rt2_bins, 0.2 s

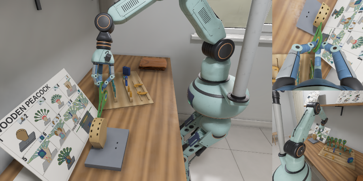R 521 300 235, 3 41 -91, 100 -4 1, 0, tips 0 -11 146, 5 4 145, -5 4 145. Base. Camera 315 909 595, 8 -85 -52, -99 -10 2

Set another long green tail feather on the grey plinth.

0 128 130 125 128 128 128 198 128 128 128 128 128 128 128 128 128 128 128 128
